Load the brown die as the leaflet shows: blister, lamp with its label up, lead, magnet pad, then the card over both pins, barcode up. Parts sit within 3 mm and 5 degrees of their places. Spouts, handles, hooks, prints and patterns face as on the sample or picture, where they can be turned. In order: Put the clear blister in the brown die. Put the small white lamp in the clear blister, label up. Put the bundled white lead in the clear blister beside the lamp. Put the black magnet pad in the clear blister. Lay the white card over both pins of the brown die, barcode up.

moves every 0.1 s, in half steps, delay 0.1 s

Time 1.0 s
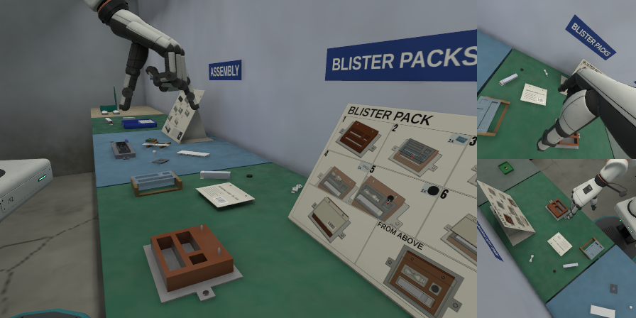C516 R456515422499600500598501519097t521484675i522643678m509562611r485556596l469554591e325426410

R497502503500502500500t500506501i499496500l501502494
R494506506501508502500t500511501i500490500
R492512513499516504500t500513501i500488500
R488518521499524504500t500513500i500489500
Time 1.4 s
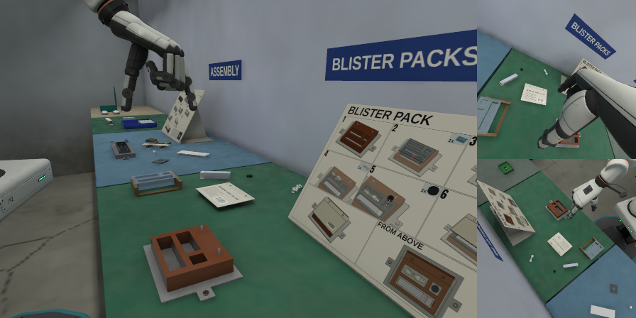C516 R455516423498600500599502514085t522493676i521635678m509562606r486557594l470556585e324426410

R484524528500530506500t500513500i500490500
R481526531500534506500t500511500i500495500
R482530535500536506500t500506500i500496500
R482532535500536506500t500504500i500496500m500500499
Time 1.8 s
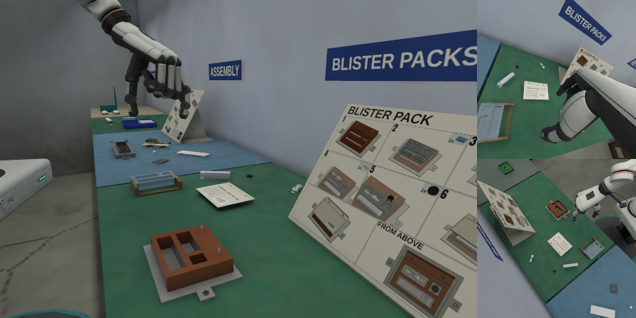C516 R451522429494600501599506491064t522508677i521625678m509562606r486557594l470556584e325426408

R482532535499534504500t500513500i500486500m500500496r500500497l500500497
R481534538501534502500t500504500i500496500m500500499r500499500l500499500
R477536541500536500500t500498500i500503500m500500501r500500501
R476538543498536501500i500508500r500500502l501500502
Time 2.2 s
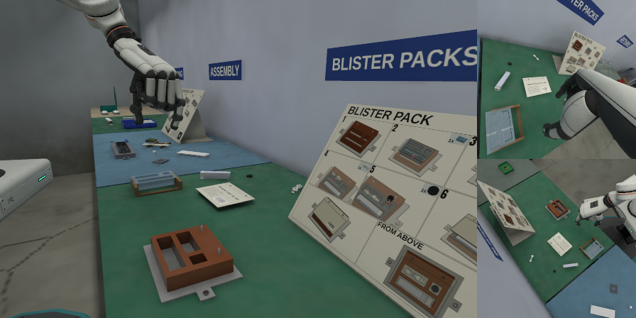C516 R447529437492600503593508465052t522516677i521616678m509562604r486557593l469555583e330425408

R477540545498536501500
R477544545500536500500
R475548546499536498500
R475552546497534499500
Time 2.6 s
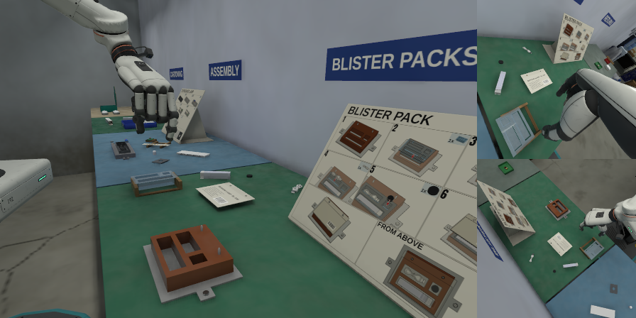C516 R442538447494600503580506440061t522510677i521623678m509562605r486557594l470556585e340425412

R475560546497534497500
R474568544497534497500
R475572541497532497500
R477576541496530495500
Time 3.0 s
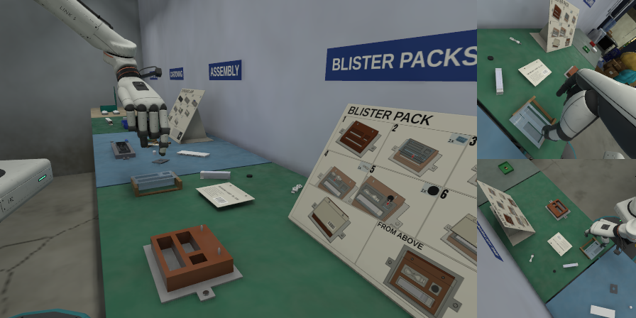C516 R437552457498600500562501422061t522510677i521623678m509562605r486557594l470556585e353428425

R481566531499524496500
R487546519499514498500
R496524506500506500500
R498508501
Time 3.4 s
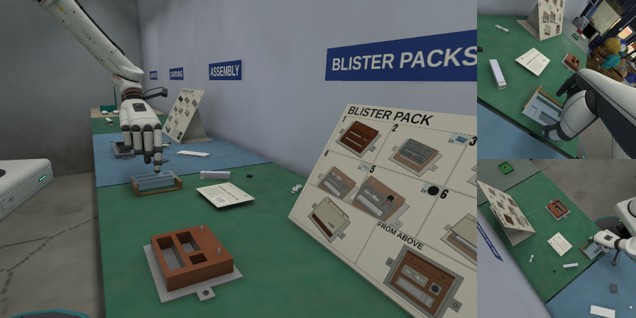C516 R434564463501600497549497413061t522510677i521623678m509562605r486557594l470556585e360432435

R499500498503500501500
hold
hold
hold
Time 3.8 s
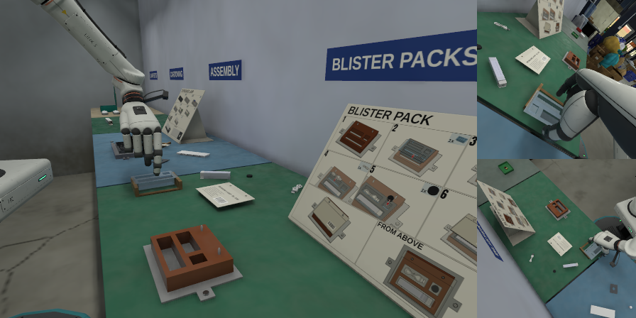C516 R434565463501600498549498413061t522510677i521623678m509562605r486557594l470556585e360432435

R499498496
R499496496
R499496496
hold
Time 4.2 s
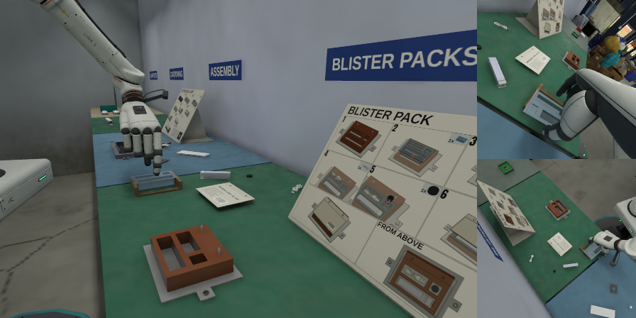C516 R434565463501600498549498413061t522510677i521623678m509562605r486557594l470556585e360432435

hold
R499500498
R501506497
R503514497
R503524497
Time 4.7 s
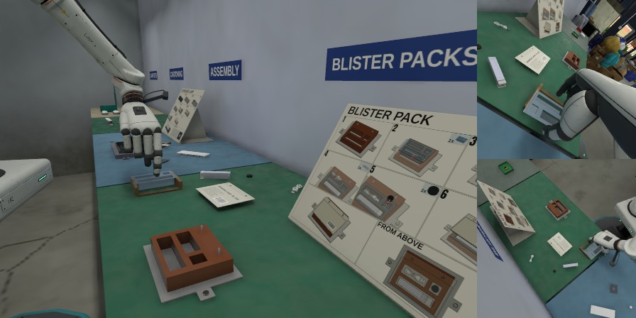C516 R434566463501600498549498413061t522510677i521623678m509562605r486557594l470556585e361432436

R501530497
R499526498
R499516498
R499506498
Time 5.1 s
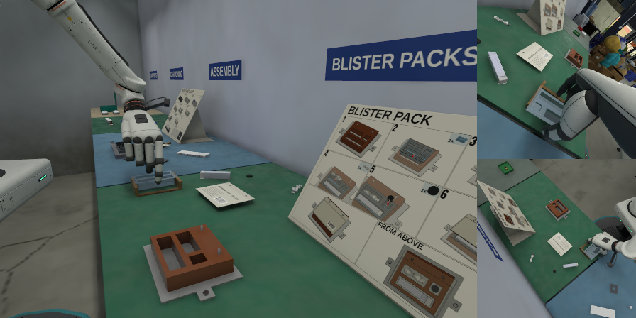C516 R435572463501600498549498413061t522510677i521623678m509562605r486557594l470556585e364434438

hold
R499498498
hold
Rt500504500i500498500
Rt500506500i500496500
Rt500506500i500496500
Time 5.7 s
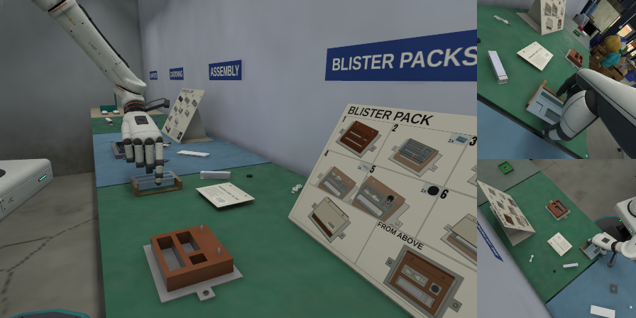C516 R435572463501600498549498413058t522513677i521621678m509562605r486557594l470556585e364434439

Rt500505500i500496500
Rt500504500i500496500
Rt500504500i500496500
Rt500504499i500495499
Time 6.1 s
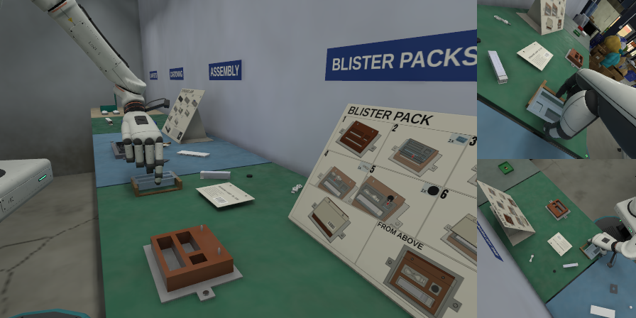C516 R435572463501600498549498413049t522518677i521616678m509562605r486557594l470556585e364434439

Rt500504497i500495497
Rt499500500i500499500m500500499r500500499l500500499
Rm500500498r500500498
Rt500500502l500500498
Rt500503500i500497500
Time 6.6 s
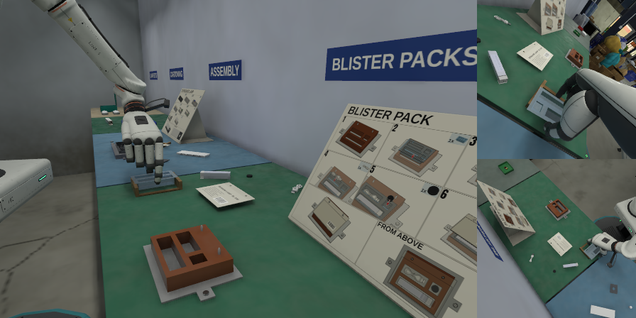C516 R435572463501600498549498413049t521518676i521615678m509562604r486557593l470556584e364434439

Rt500503500m500500499r500500499
R499496498500502500500
R499484498
R500466494500502500500
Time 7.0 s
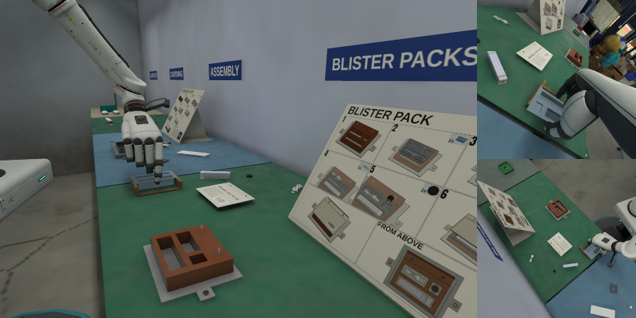C516 R435571463501600498548498412048t521519676i521614678m509562603r486557592l470556583e363434438

R507440483500506500500
R515424468500512500500
R525426448501522502500
R532438431501532502500
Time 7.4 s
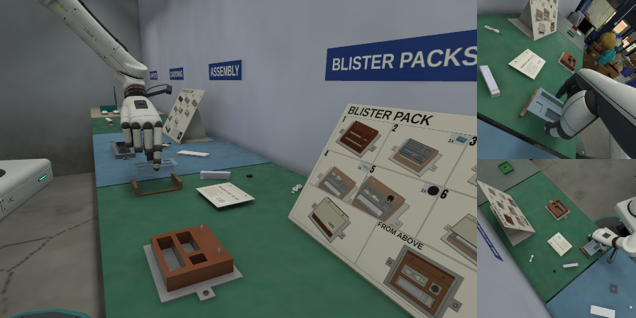C516 R438557456500600499540499408048t521519676i521614678m509562603r486557592l470556583e359430430

R539458420501536502500
R540476416501538502500
R539490418501538502500
R539494418501538502500
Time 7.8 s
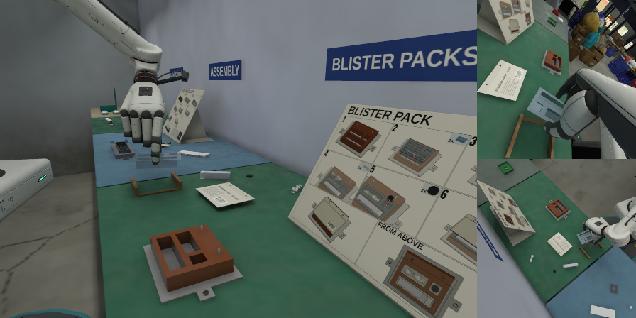C516 R446550440498600501514501401047t521519676i521614678m509562603r486557592l470556583e363430426

R538498416501538502500
R538498416500536500500
R536498417500538500500
R534498418502538499500
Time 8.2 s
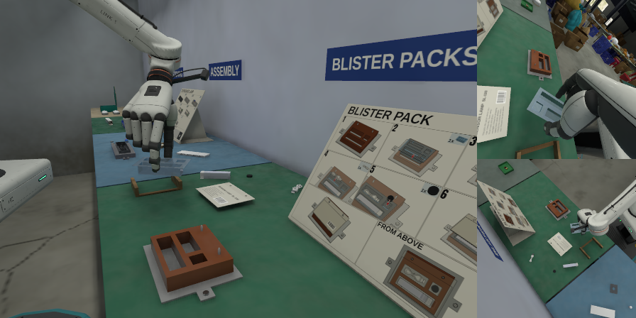C516 R454550422498600503485503401047t521519676i521614678m509562603r486557592l470556583e372433423

R534500416502536499500
R532498416499536498500
R529498415499536498500
R528498416501536497500t501502500
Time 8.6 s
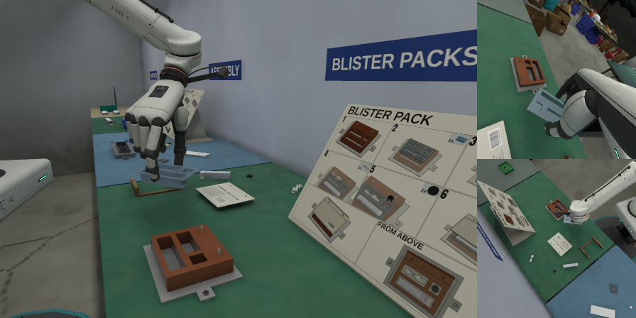C516 R462550405499600505459505409047t521519676i521614678m509562603r486557592l470556583e380437418

R528500416501536497500
R526502416501536497500
R524504419501536497500
R524508417501538497500t500502500
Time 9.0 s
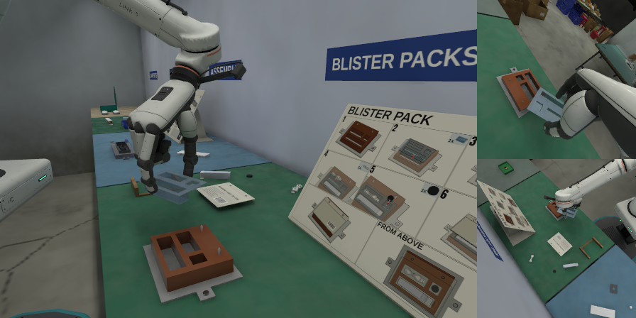C516 R468550387502600507435507424047t522519677i521614678m509562603r486557592l470556583e389442411

R524514419501538497500
R524522423499536498500
R521532428499534498500
R518540438501530496500
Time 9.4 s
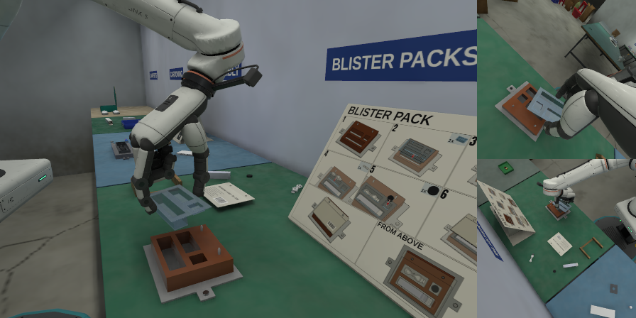C516 R473556370505600507417508445047t522520677i521614678m509562603r486557592l470556583e400451402

R513536456501522496500
R507528477499512498500
R503514491499504498500
hold
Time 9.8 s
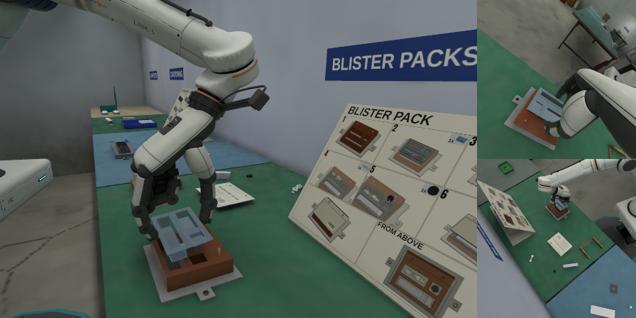C516 R475562363506600507411509455047t522520677i521614678m509562603r486557592l470556583e404457397

hold
hold
hold
hold
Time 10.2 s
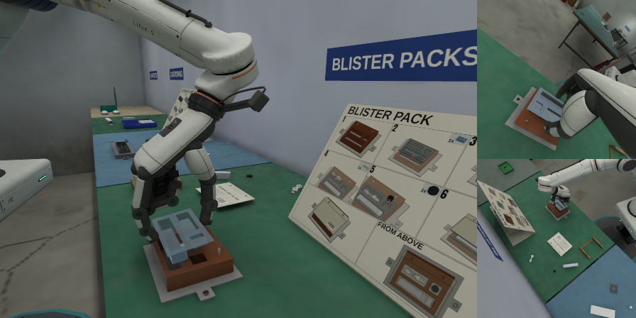C516 R476562363507600507411509455047t522520677i521614678m509562603r486557592l470556583e404457397

R497498503
hold
hold
hold
R494504502
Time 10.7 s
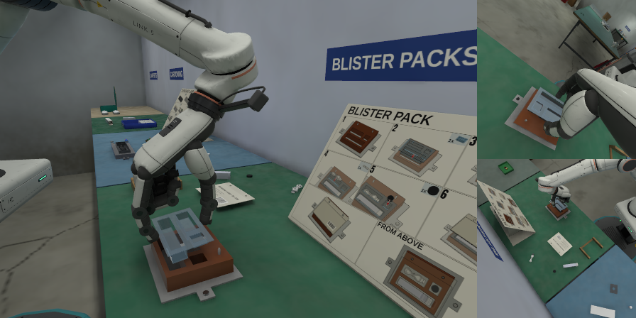C516 R475562363507600507411510455047t522520677i521614678m509562603r486557592l470556583e404456398

R492510502
hold
hold
R498498501
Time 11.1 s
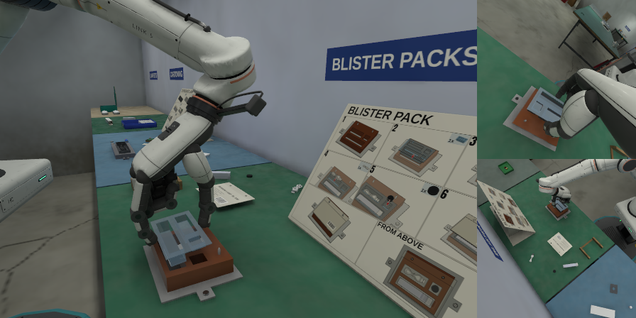C516 R475564364507600507411509455047t522520677i521614678m509562603r486557592l470556583e404456398

hold
hold
R498500501
R498502501
R498506501
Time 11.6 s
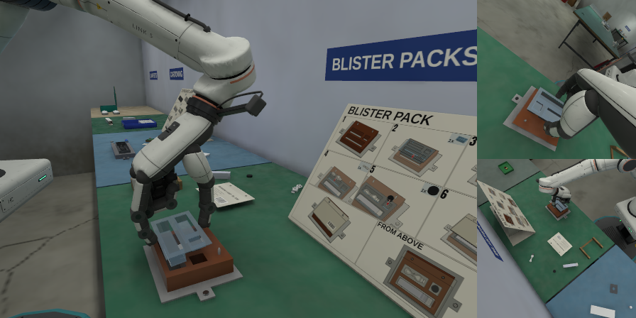C516 R475564364507600507411510455047t522520677i521614678m509562603r486557592l470556583e404456398

R497506499
R496502495
R496500493
R499502498497502503500
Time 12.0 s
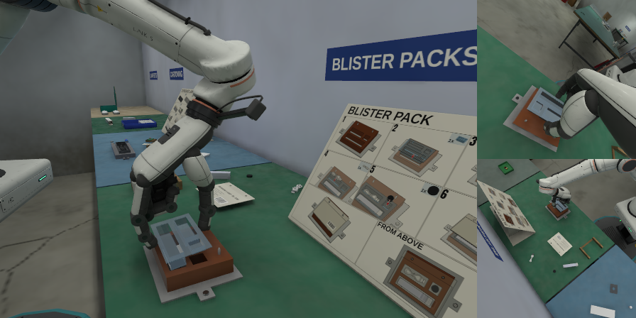C516 R474565363507600507411510455047t522520677i521614678m509562603r486557592l470556583e404457397

R503504503492502509500
R505508509489500512500
R504510507491500511500
R501512504494500506500
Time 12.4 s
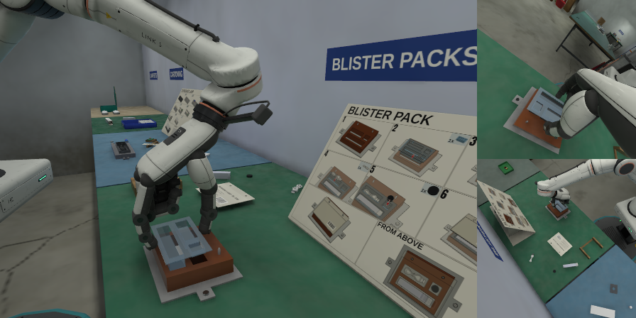C516 R475567364500600502411501455047t522520677i521614678m509562603r486557592l470556583e409462399

R499514503
hold
hold
hold
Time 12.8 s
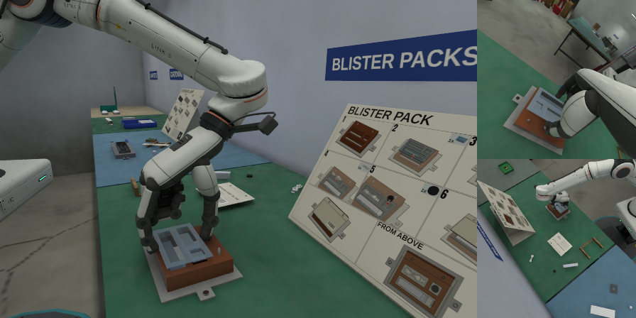C516 R475569364499600499411499455047t522520677i521614678m509562603r486557592l470556583e410464399

hold
Rt499501500
Rt500501500i500499500
Rt500499500i500501500
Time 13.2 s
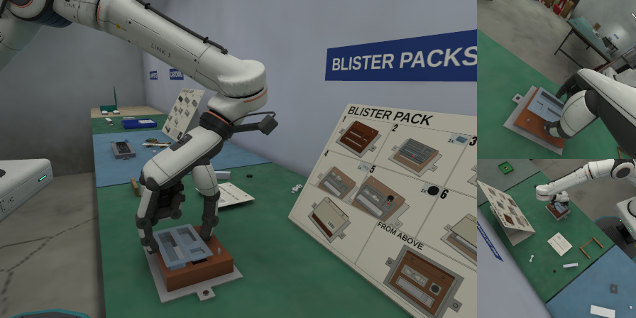C516 R475569364499600500411499455047t521520677i521614678m509562603r486557592l470556583e410464399

Ri500502500
Rt500497500i500503500
Rt500497500i500503500
Rt500494500i500505500m500500501r500500501
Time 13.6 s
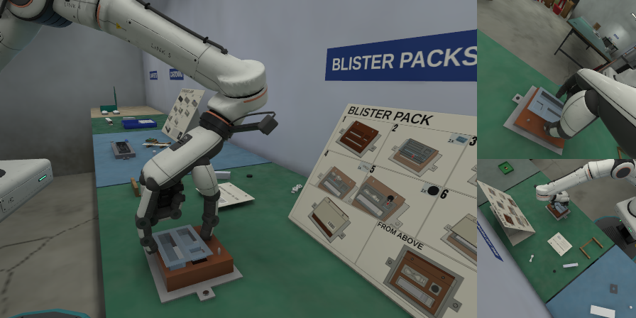C516 R475569364499600500411499455050t521518677i521616678m509562603r486557592l470556583e410464399

Rl500500501
Ri500502500m500500502r500500502
Rl501500501
Rl501500501
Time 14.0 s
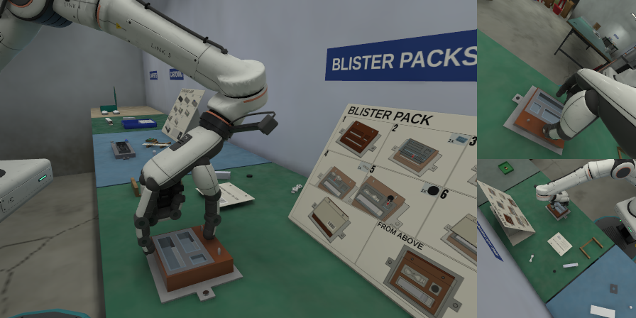C516 R475569364499600500411499455057t521513677i521620678m509562605r486557594l470555584e410464399

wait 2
R499484504500498500500t500506500i500494500
R499468515500496500500t500509497i500488491
R499454542500490500500t500512489i500487488
R500452571500482500500t501511484i502489481
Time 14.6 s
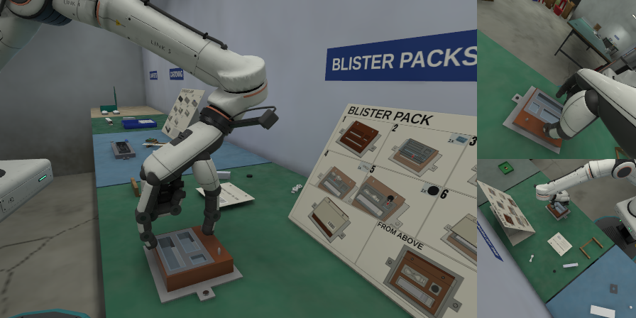C516 R475565366499600500412499453045t522520675i521610673m509562605r486557594l470555584e408460402

R500462599499476503500i503489486
R501476607499474503500t500503492i502489492
R502488611499474503500t501507493i500496498
R502494611501472502500t502511494i501496500
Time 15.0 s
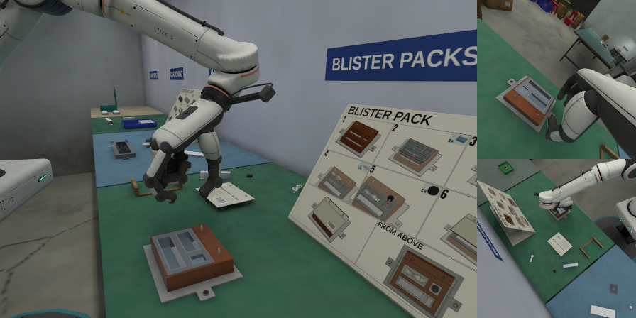C516 R476558387498600499422498438029t522529660i524596657m509562605r486557594l470555584e404455413

R502498611501472502500t500503499i500497499
R502500611500474500500t500506499i501490496m500500497r500500497l500500497
R500502611500474500500t500498499i500499500m500500501r499500500l500500501
R500504611501472502500t501500498r500500501l500500501
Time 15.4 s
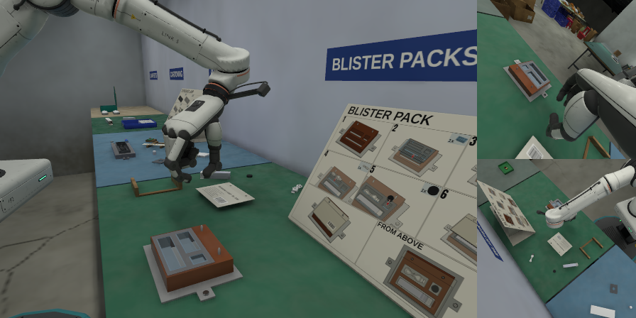C516 R477557411498600497436496423018t523537656i525590655m509562603r486557592l470556583e402455425

R502506611501472502500t501502499r500500502
R501508609500474500500t501508498i501494498m500500498r500500498l501500498
R502508611502474499500t501503500i499500500m500499500r500500499l501500500
R502508611502472499500i500501500m500500501r500500501
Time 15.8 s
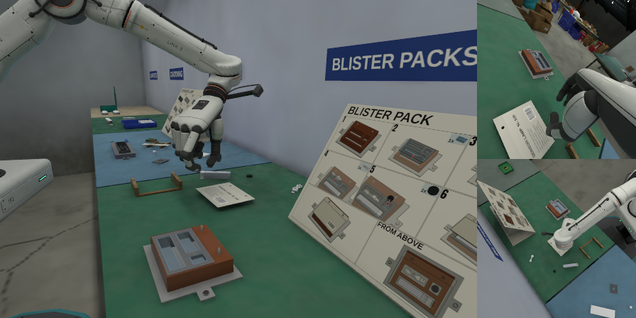C516 R478559435497600495454494412014t524541654i525591656m509562604r486557593l470555584e401458437

R503510608500472500500t500498501m500500502r500500501l500500501
R501512609500474500500
R501516607502474499500
R502520604502472499500
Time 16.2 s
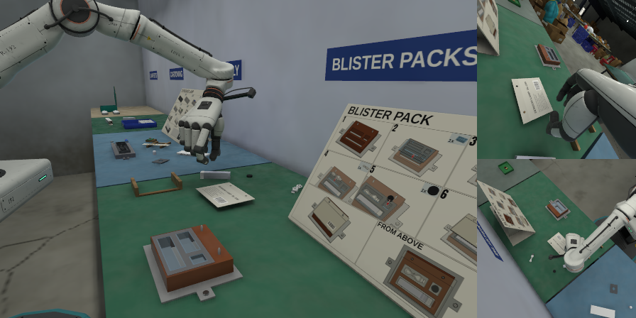C516 R478562460497600494472493404016t524540655i525594656m509562606r486557594l470555584e400465450

R502530598504474499500
R500538584503476497500
R499538557503484497500
R501530529503492497500
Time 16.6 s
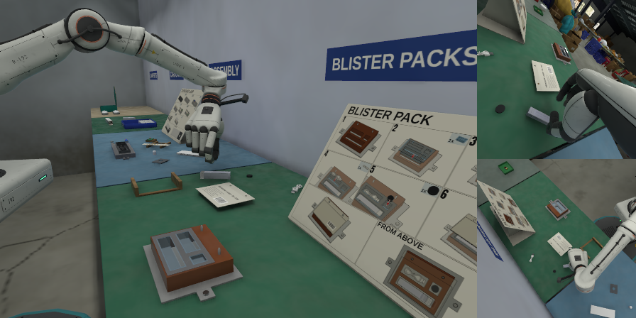C516 R479569480498600493491493401016t524540655i525594656m509562606r486557594l470555584e400474459

R503514510
R501502502502498499500
hold
R499498496
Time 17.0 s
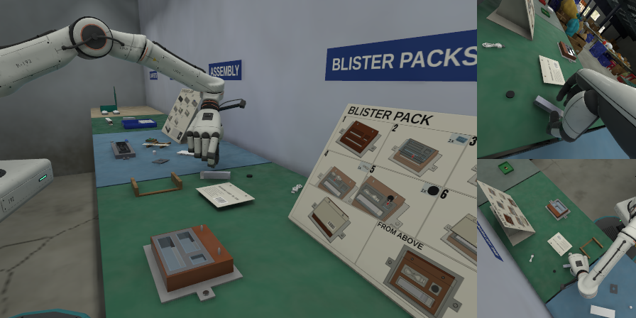C516 R479572483499600494493494400016t524540655i525594656m509562606r486557594l470555584e400475460

hold
hold
R499498496
R500498494
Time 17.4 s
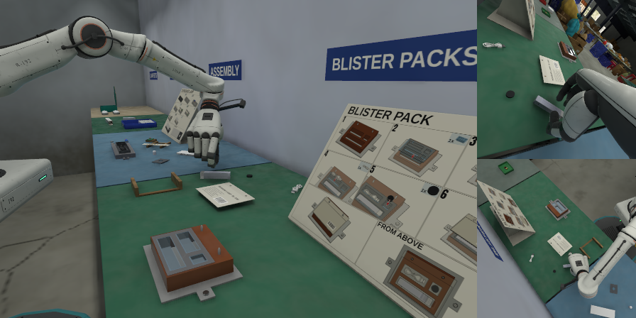C516 R479572483499600494493494400016t524540655i525594656m509562606r486557594l470555584e400475460

hold
hold
hold
R499504492
